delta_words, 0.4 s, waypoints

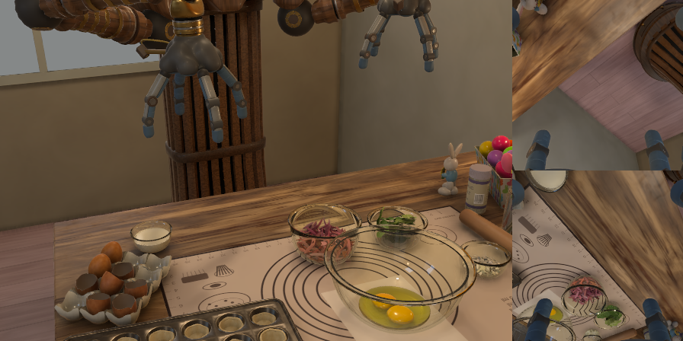R -135 350 1111, 2 100 1, 88 -2 47, 191, tips 0 -105 179, 105 0 179, 0 105 179, -105 0 179. L 358 289 1400, 0 100 0, -91 0 -41, 195, tips 0 110 179, 110 0 179, 0 -110 179, -110 0 179. Camera 614, -1 39 92, 100 3 0

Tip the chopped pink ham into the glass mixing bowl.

R right 78 down 19 near 40 tipaway 1 ccw 8 tipright 3 close 11t500507501i488500502m500488502r512500502 L right 1 down 1 tipaway 0
